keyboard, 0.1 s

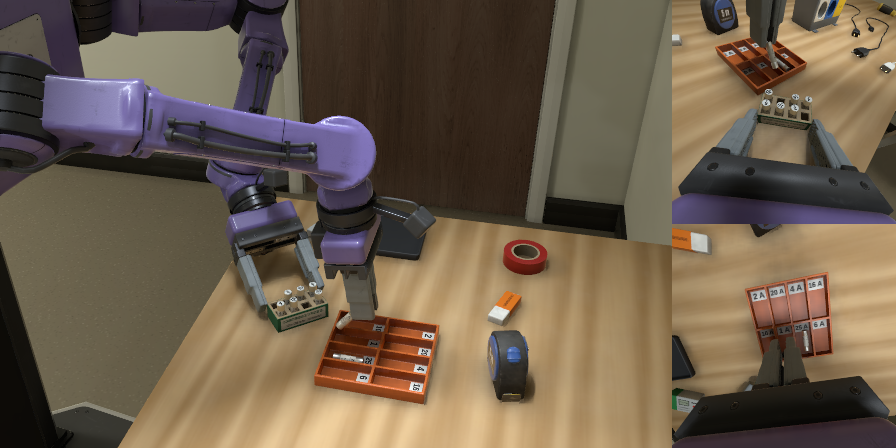R 27 616 752, 14 99 -4, -25 0 -97, 9. L -73 664 841, 37 54 -75, -90 0 -44, 72. Camera 1486, -1 55 83, 100 1 0

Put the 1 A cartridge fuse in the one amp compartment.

R> f7 x9 L> x10
